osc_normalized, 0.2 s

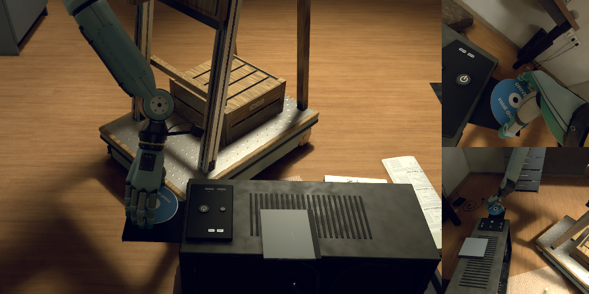R 649 512 537, 3 -2 -100, 79 61 1, 96, tips 15 -21 119, 21 110 122, 4 111 123, -13 106 121, -28 103 103. Camera 1060 1170 1367, -52 -55 -65, -73 69 1

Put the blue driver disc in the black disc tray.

[-0.004, -0.009, -0.048, 0.004, 0.003, -0.006, -1.00, 0.000, 0.000, 0.000, 0.000, 0.000, 0.000, 0.000, 0.000, 0.000, 0.000, 0.000, 0.000, 0.000, 0.000, 0.000]
